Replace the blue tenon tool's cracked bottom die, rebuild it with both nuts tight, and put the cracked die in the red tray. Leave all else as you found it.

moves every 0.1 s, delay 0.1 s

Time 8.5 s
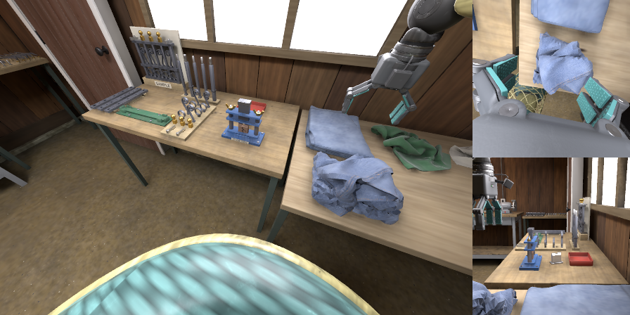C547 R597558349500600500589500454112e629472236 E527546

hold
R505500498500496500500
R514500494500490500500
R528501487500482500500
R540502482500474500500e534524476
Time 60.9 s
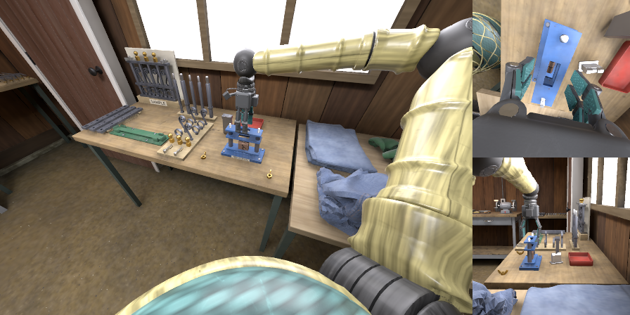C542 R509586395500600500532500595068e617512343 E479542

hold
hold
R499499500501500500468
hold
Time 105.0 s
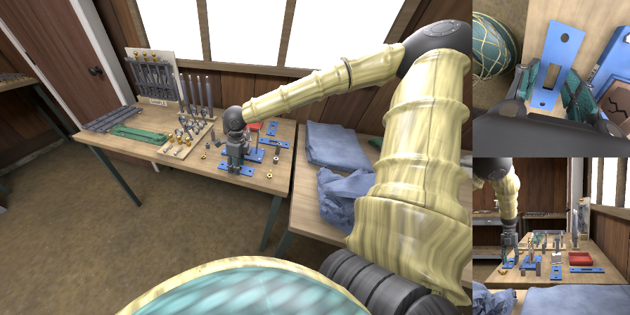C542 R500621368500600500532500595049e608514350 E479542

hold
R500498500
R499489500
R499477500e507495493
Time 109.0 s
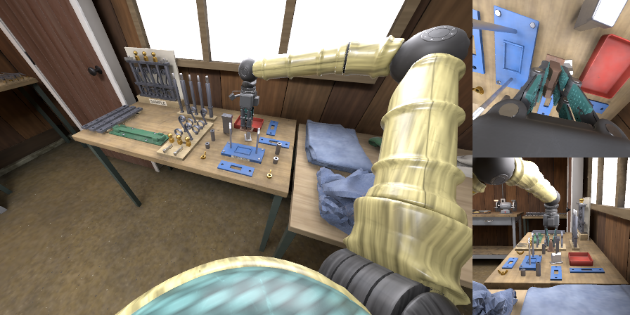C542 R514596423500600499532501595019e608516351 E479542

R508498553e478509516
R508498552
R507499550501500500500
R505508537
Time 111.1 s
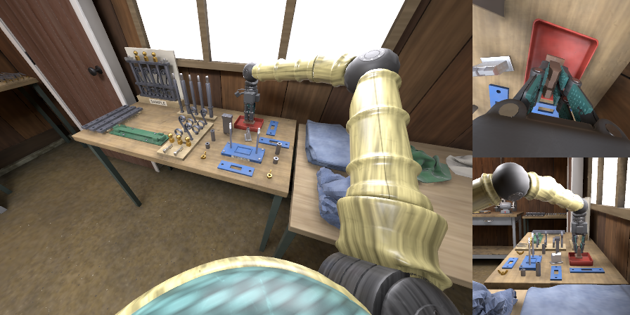C542 R520608458500600500533500594019e592527364 E479542

R499509498
R499505499
R499502499
hold
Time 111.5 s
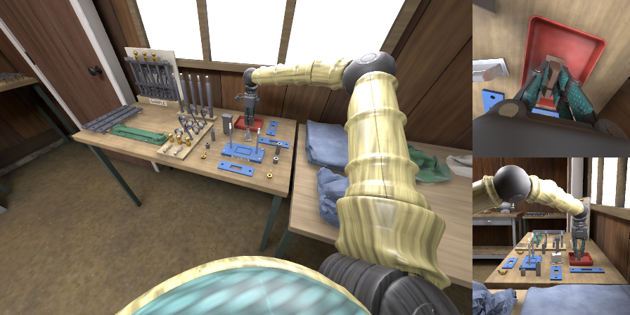C542 R520613458500600500533500594019e592529365 E479542

hold
R500498500
hold
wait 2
R499499499500500500520
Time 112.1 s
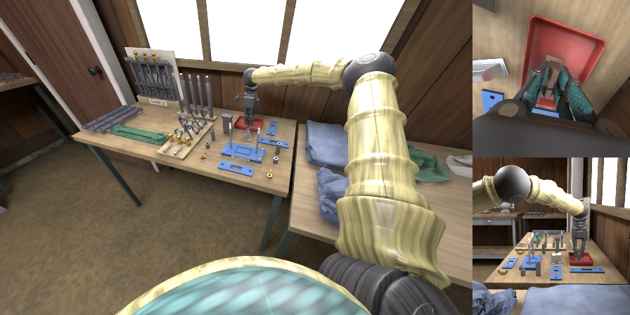C542 R520613458500600500533500594019e592529365 E479542

hold
hold
hold
hold
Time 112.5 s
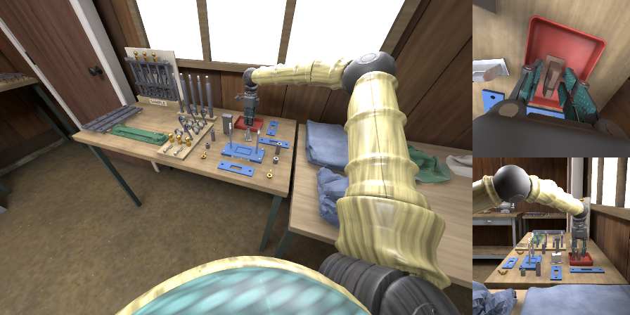C542 R520612458500600500533500594039e592529365 E479542

R500492499
R500482499
R499473496500504500500
R498469491500510500500
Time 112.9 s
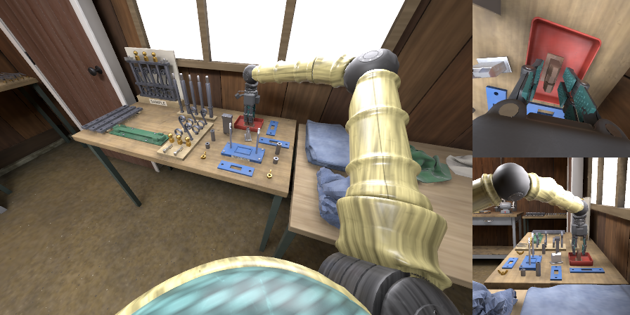C542 R520608458500600500534500594039e592527364 E479542

R498476483500518500500e508484490
R498488476500526500507e512486489
R498497472500531500500e512485488
R496498471500532500500e510484488
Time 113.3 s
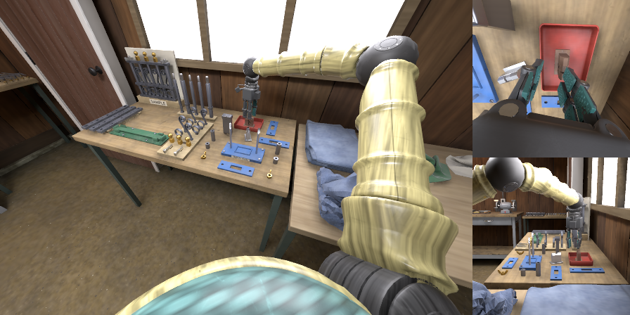C542 R519600450500600500561500579043e595521360 E479542

R496498470500533500500e509484488
R497498470499533500500e508484487
R497498471499532500500e507484487
R497498472500532500500e506484487
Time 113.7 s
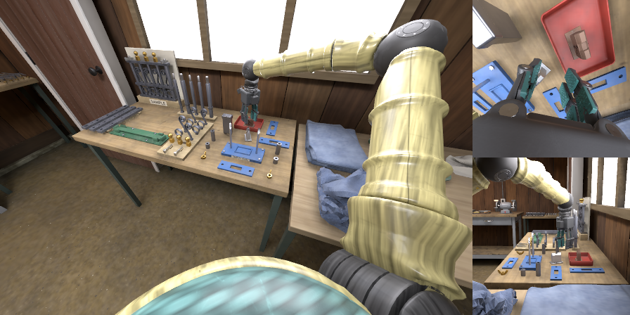C542 R518599437500600500591500541046e599513354 E479542

R497500475500528500500e505486489
R498503481499521500500e502491493
R499507489499512500500e500496497
R499509495499505500500e500501501
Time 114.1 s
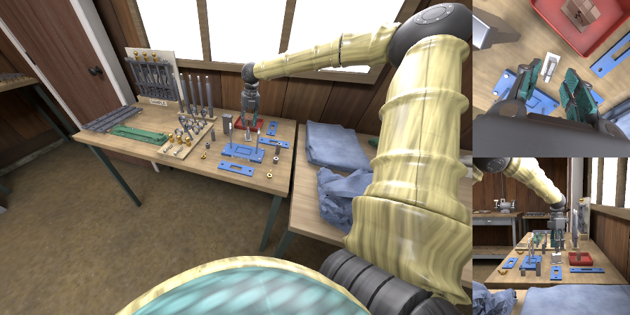C542 R517600428500600500600500505046e601507350 E479542

R499506499
R500502500500500500500
hold
hold
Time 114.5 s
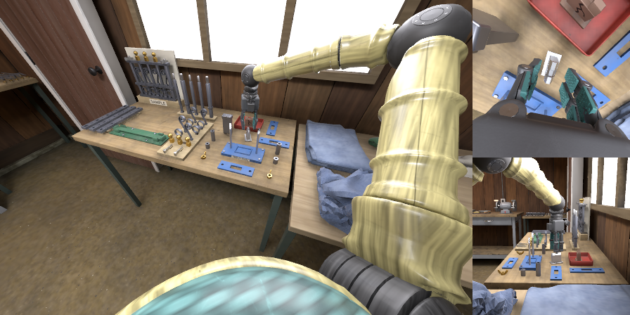C542 R517603427500600500600500503046e601508350 E479542

hold
R499500500
hold
R499501500
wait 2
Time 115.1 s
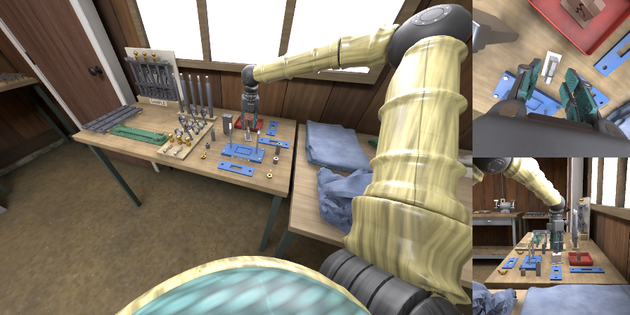C542 R517603427500600500600500503046e601508350 E479542

hold
R500508500
R500518500500501500500
R500522500
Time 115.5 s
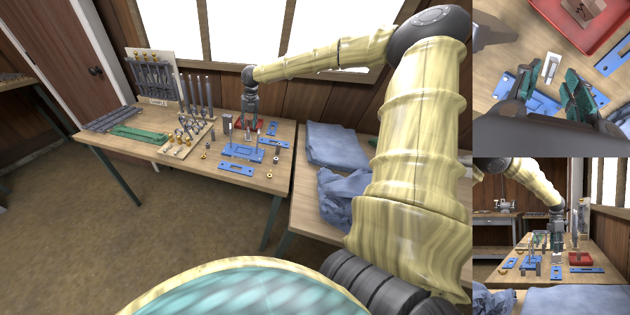C542 R517604428500600500600500503046e601508351 E479542

R499520499500501500500
R499514499e500507504
R499509499500500500462
hold
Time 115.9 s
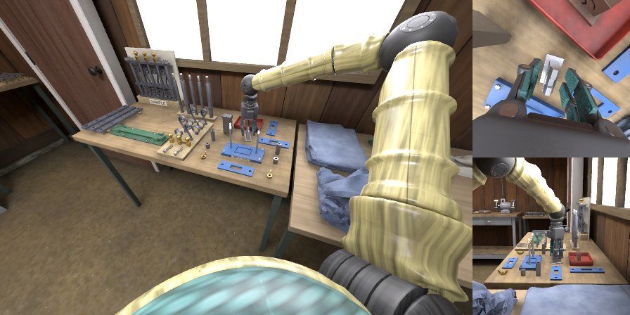C542 R517613427500600500600500501046e600511353 E479542

R500501500
hold
hold
hold
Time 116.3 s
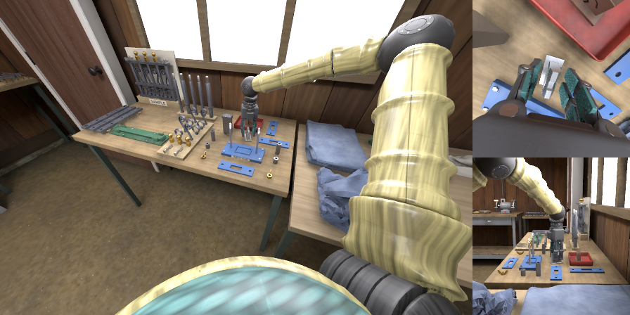C542 R517614428500600500600500502038e600512353 E479542

hold
hold
R500498499
R499489499
R499479497500498500500
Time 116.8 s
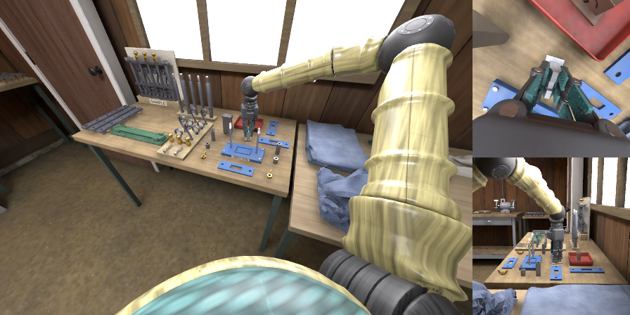C542 R517614427500600500600500502019e600512353 E479542

R496478489501489500500
R494484480501479500500e512499493
R494489474500472500500e515503494
R494492470499468500500e515503494
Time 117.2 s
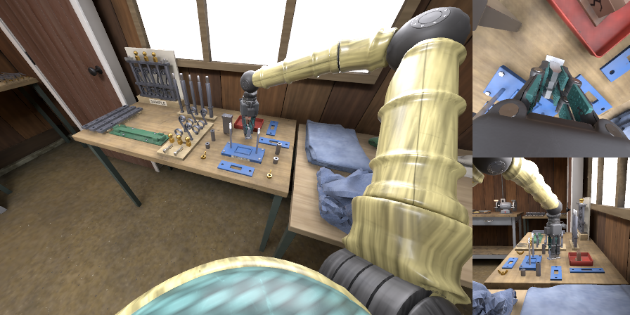C542 R516607423500600501598500518019e603509350 E479542

R492493469499466500500e514503495
R491493468500466500500e512504495
R492493468500466500500e512504495
R493493468499467500500e511504495
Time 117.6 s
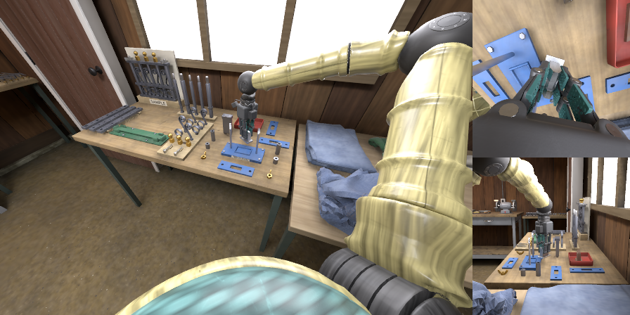C542 R513605410500600501578500563019e609511347 E479542

R493493471499469500500e509503497
R493496474499472500500e507504498
R495502482500481500500
R497509490500490500500
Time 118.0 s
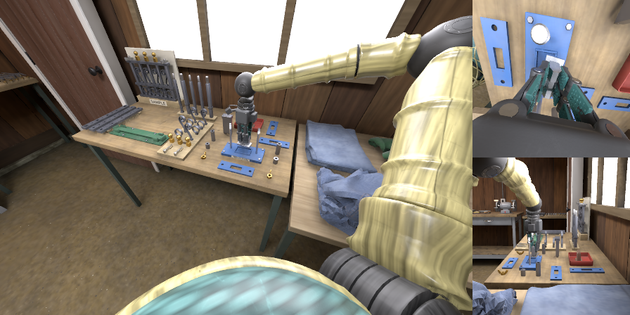C542 R510603397500600500541500591019e613512346 E479542

R499510497500496500500
R499507499
R499502499
R500499499500500500500
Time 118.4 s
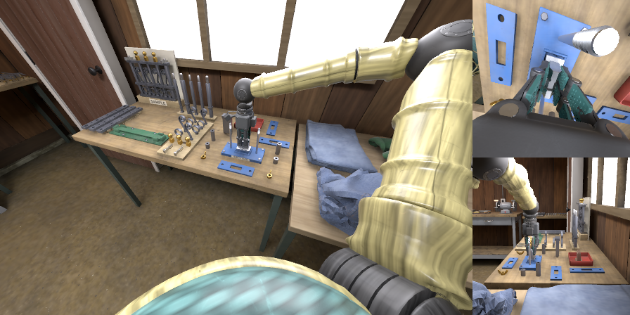C542 R509607395500600500533500595019e613514346 E479542

hold
hold
hold
hold
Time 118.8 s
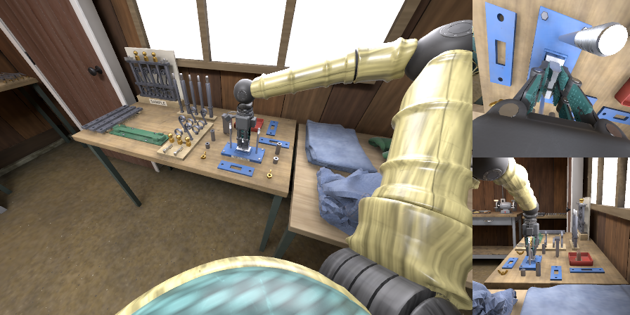C542 R509607395500600500532500595019e613514347 E479542

R499497499
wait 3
R500498499
R500499499
R500500499
R500501500
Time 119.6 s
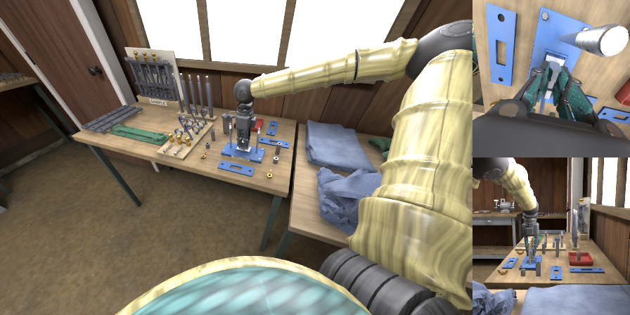C542 R509607395500600500533500595019e613514347 E479542

R500502500
R500503500
R499503499
R500502499
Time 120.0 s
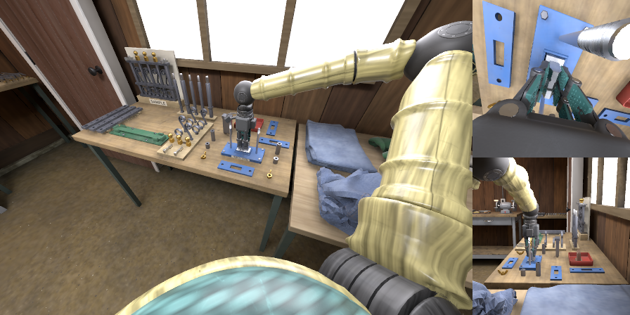C542 R509609395500600500533500595019e613514347 E479542

R500501499
hold
hold
R500498500
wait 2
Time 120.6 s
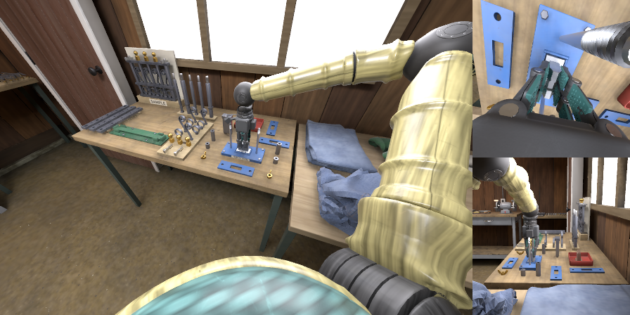C542 R509610395500600500533500595019e613514347 E479542

hold
R500499499500500500520
hold
hold
hold
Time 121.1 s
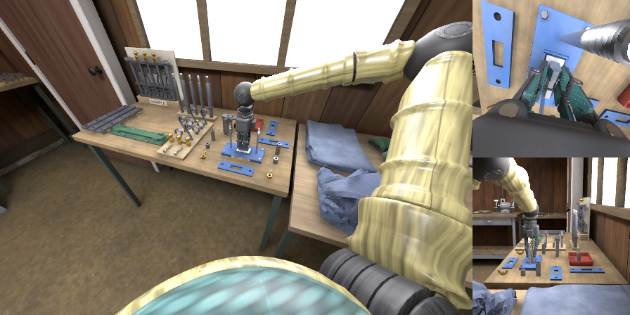C542 R509610395500600500533500595031e613514347 E479542

R499496500
R500486500
R499475496
R496467488e503489490
